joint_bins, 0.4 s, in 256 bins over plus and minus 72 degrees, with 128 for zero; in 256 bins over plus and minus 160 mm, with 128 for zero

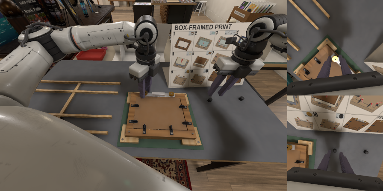R joints 103 18 -107 66 -73 84 21, 569 -123 61, 0 0 -100, 41 -91 0, 36. L joints 88 42 -82 107 -89 97 144, 436 170 54, -1 0 -100, 98 -20 -1, 32. Torso joints 306. Base. Camera 139 34 421, 58 28 -77, 44 -90 0

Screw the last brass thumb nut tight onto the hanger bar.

128 128 128 128 128 128 128 71 127 128 129 128 128 128 145 34 128 128 128 128
